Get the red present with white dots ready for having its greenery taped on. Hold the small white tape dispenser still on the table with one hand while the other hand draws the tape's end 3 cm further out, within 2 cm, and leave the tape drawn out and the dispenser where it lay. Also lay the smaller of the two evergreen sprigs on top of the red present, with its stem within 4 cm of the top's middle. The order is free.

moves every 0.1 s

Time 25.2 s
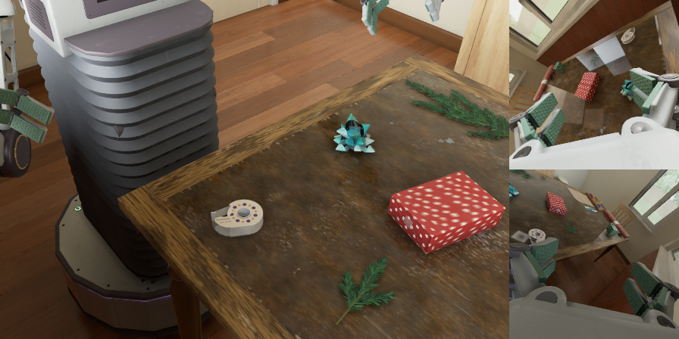C541 R427596373587540471484467407112e371656445 L569605485483546413418542539112e530617614

R499499500 L499498500
L498500497
L496502491501500501500
L492505480502499502500
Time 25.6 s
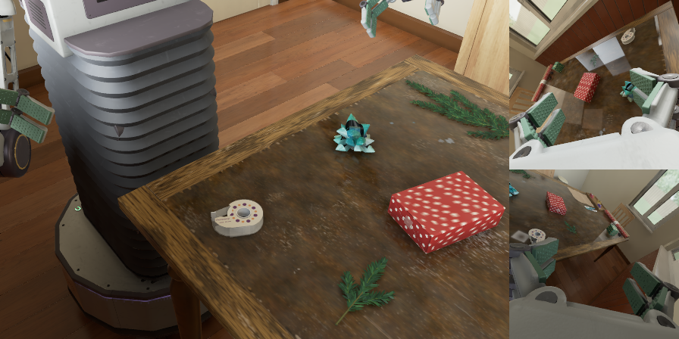C541 R427596373587540471484467407112e371656445 L568606482482547414418541539112e531616614

L489507468502498502500
L489509465503498502500
L490508471502499502500
L491506476502499502500
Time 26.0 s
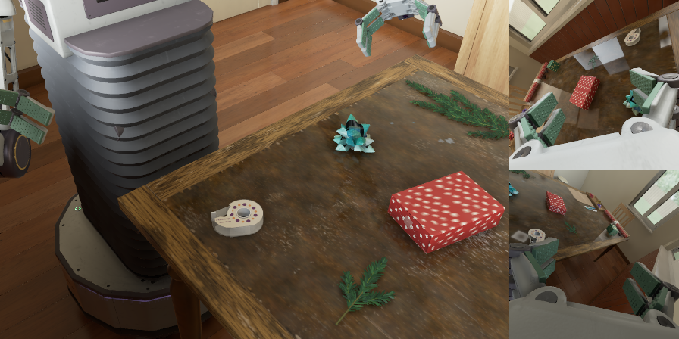C541 R427596373587540471484467407112e371656445 L564611468482550415416536539112e540607609

L492505478502499502500
L492505477501498502500e511505479
L491507475501498502500e506523472
L490507472502499502500e503532465
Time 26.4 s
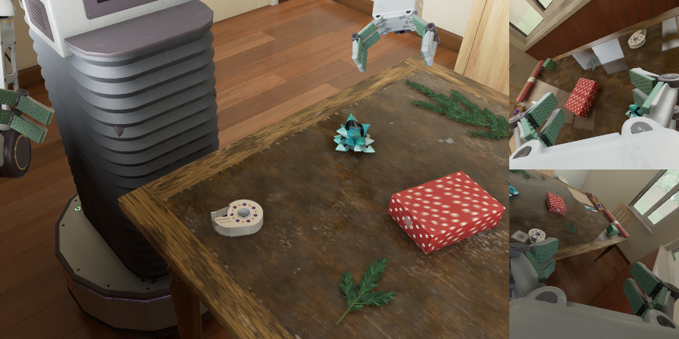C541 R427596373587540471484467407112e371656445 L561614457482552416414532539112e544609601

L490507471502499502500e503528463
L488509465503499503500
L485512458504498503500
L484512453504498503500
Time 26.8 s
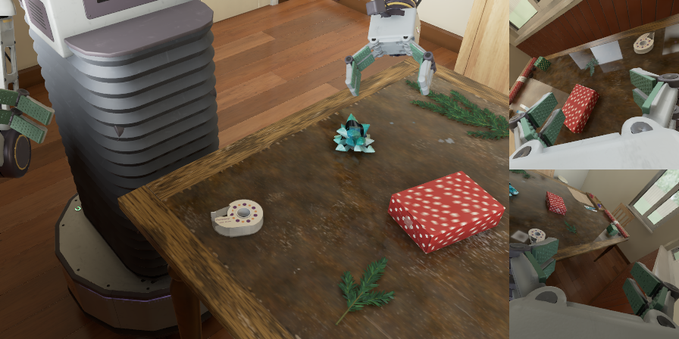C541 R427596373587540471484467407112e371656445 L556619441481555419411526538112e547619583

L484513452504498504500
L484514452504497504500
L484514451503497504500
L484514451503498504500
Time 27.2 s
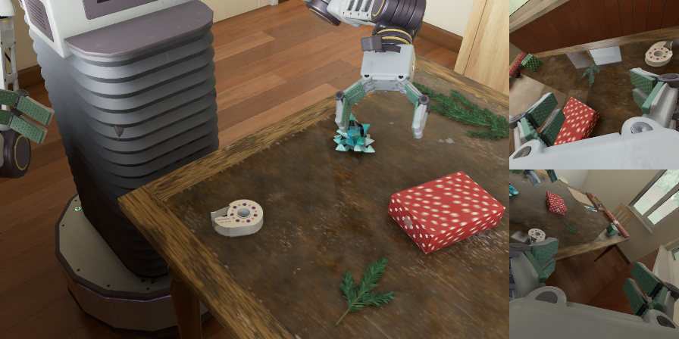C541 R427596373587540471484467407112e371656445 L549626419479558421409518537112e546625561

L485514452504498504500
L485514452504497503500
L485514452504497503500
L484514452504497504500
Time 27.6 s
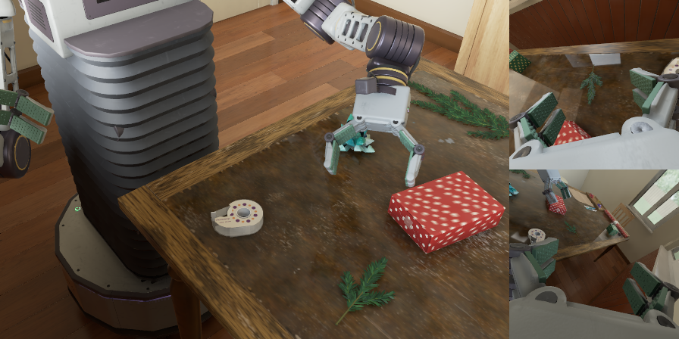C541 R427596373587540471484467407112e371656445 L543633397478562425407510535112e541626538

L485514452503497504500
L486514453503497504500e482489452
L486514455503497504500e482485453
L489510463503498503500
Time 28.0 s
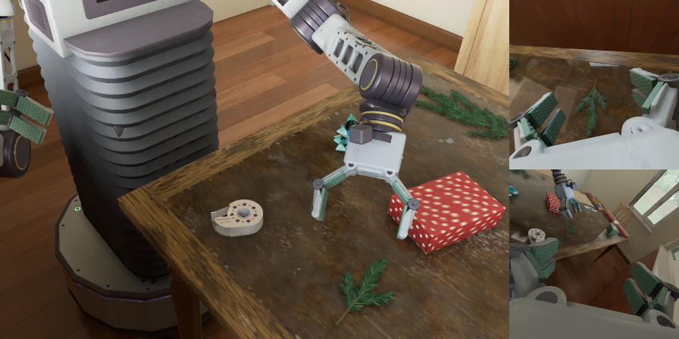C541 R427596373587540471484467407112e371656445 L537639376476565428406502533112e534622518

L492508474502498502500
L496504485
L499502494500499501500
L500500499
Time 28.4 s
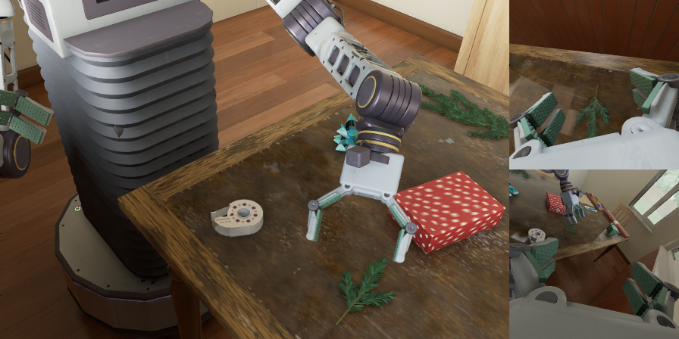C541 R427596373587540471484467407112e371656445 L535641370476566429405500532112e529618509

R500498502
hold
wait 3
L500498502
L501497503
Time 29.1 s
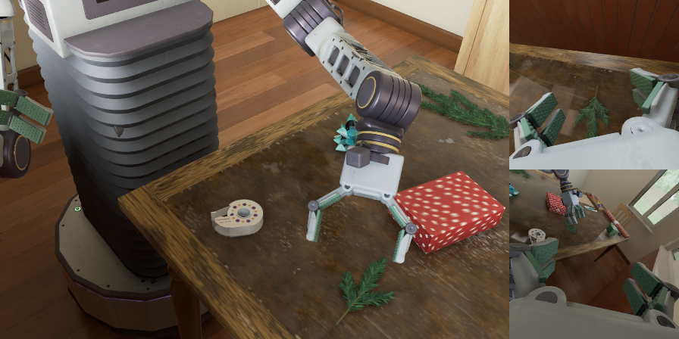C541 R427596373587540471484467407112e371656445 L535641370476566428405500531112e529618509

L501497503
hold
L499498502
hold
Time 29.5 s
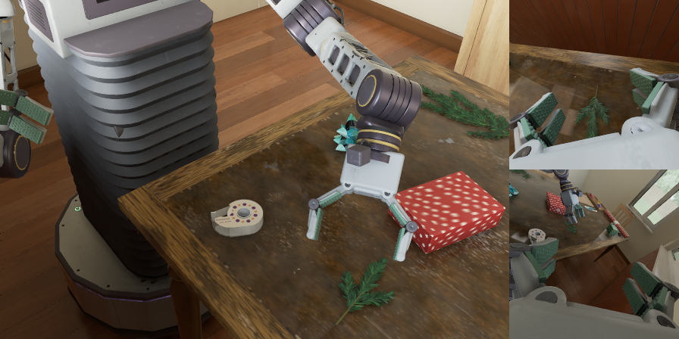C541 R427596373587540471484467407112e371656445 L535641370476566428405500531112e529619509

L500499501500500500460
L500502498500500500460
L498506493500500500460
L496513486500500500460
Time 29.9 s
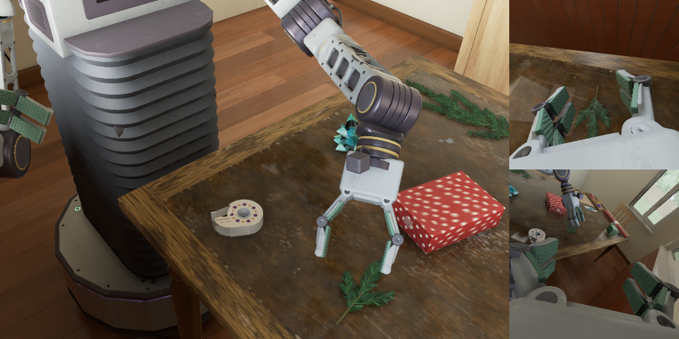C541 R427596373587540471484467407112e371656445 L535644368476566429405500531070e528618508

L494518480500500500460
L494520479499500500467
L495520483
L497518490
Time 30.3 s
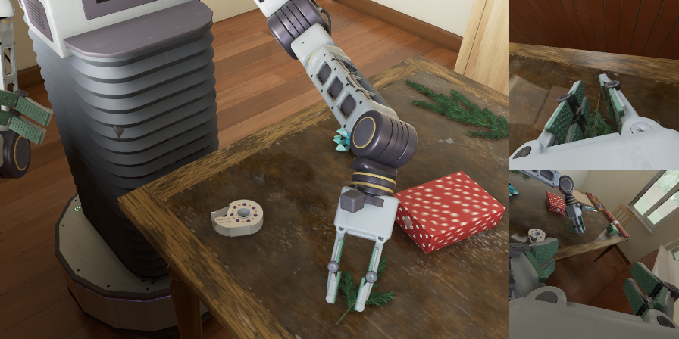C541 R427596373587540471484467407112e371656445 L532653359476566429405499532028e520615498

L499515495
L500513499
L499509501
L499504502
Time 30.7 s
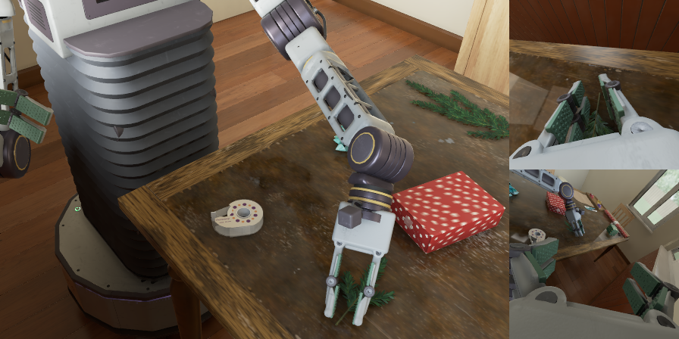C541 R427596373587540471484467407112e371656445 L532658358476565428405500532028e517614496

hold
hold
hold
L499502502501500500490
L499502502501500500490
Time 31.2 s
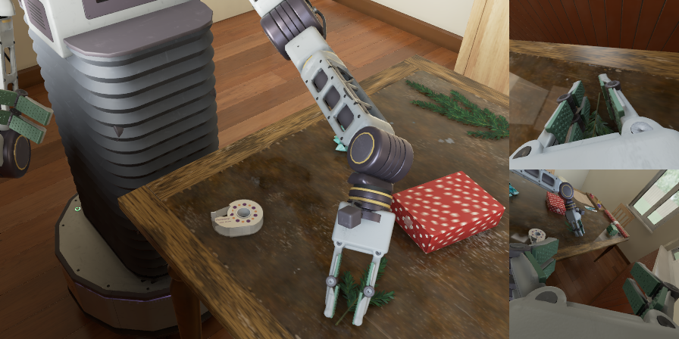C541 R427596373587540471484467407112e371656445 L532658358476566428405500532026e517614495

L500502502500500500490
L500502502500500500482
hold
hold
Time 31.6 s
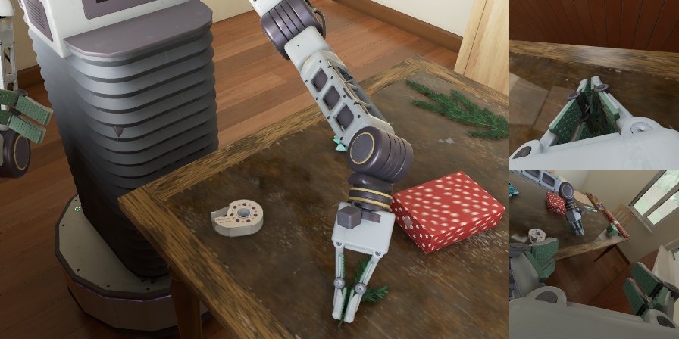C541 R426596373587540471484467407112e371656445 L532658357476566428405500532004e517613495

hold
hold
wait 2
L501496504
L503488505
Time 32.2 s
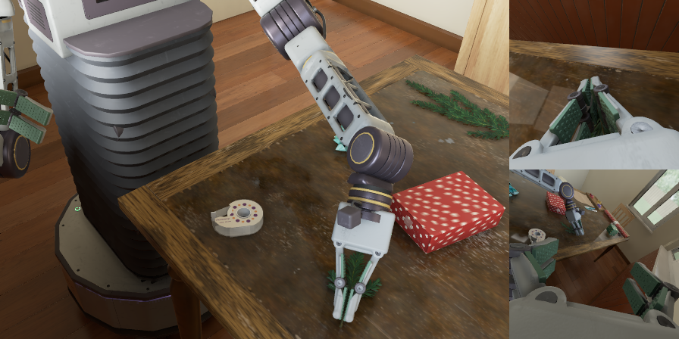C541 R427596373587540471484467407112e371656445 L532658358476566429405500532003e517614496

L505473507
L508462511
L514459516e520494512
L521463521
